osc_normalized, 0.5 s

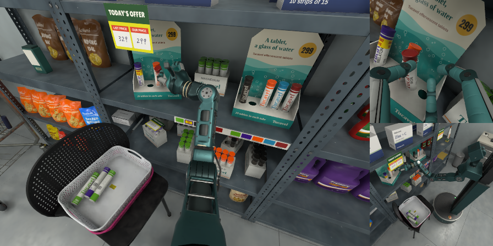R 762 176 543, 89 46 -1, 46 -89 0, 37, tips 0 -41 153, 19 11 153, -16 9 152. Base. Head 9 43. Camera 112 13 851, 73 12 -68, 16 -99 0

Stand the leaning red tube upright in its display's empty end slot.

[-0.087, 0.053, -0.030, -0.163, -0.259, 0.045, 0.50, 0.000, 0.000, 0.000, 0.000, 0.000, 0.000, 0.000, 0.000, 0.000, 0.000, 0.000, 0.000, 0.000, 0.000]
